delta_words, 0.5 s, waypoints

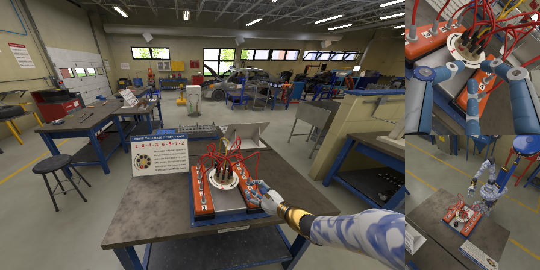R 222 504 437, -43 31 85, 88 -7 47, 28, tips 0 -23 147, 19 11 147, -19 11 146. Base. Camera 752, 0 46 89, 100 0 0

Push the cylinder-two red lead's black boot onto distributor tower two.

R left 3 up 18 near 10 tipnear 1 open 18t500489500i510506500m490506500 B500500500
